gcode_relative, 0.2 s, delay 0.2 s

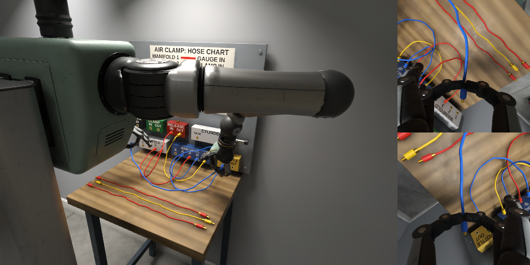R 436 -264 134, 20 23 -95, 43 86 29, 0, tips 0 -10 129, 23 82 144, 0 7 131, -23 88 141. L 383 120 177, 14 -19 -97, -59 77 -24, 0, tips 0 11 129, 23 -82 143, 0 -7 131, -23 -82 143. Base. Camera -295 -495 604, 85 37 -37, 41 -91 3

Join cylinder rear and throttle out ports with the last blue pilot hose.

T1 G91 G1 X33.9 Y-3.4 Z-23.5 A0.5 B-2.0 C8.4 S0.0
T1 M100 (index) 0.0 -2.0 0.8
T2 G91 G1 X15.8 Y-40.2 Z4.5 A-0.9 B-1.7 C-8.4 S0.0
T2 M100 (thumb) 0.0 -1.1 -1.0
T2 M100 (index) 0.0 1.5 1.3
T2 M100 (ring) 0.0 1.5 0.4
